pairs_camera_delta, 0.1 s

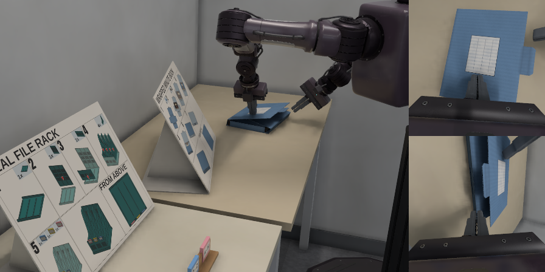R 343 -105 1952, -65 53 54, -61 -79 4, 2. L 177 -93 1897, 15 72 67, 93 13 -35, 1. Base. Camera 650, 3 -93 -36

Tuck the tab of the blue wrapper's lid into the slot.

R: position x=+14 y=+21 z=-28 rotation rx=-6.4 ry=+4.5 rz=-12.1 grip=+4 | L: position x=+2 y=+15 z=+5 rotation rx=-0.1 ry=+0.1 rz=-0.1 grip=+5 | base forward=+0 left=+0 turn_left=+0.0
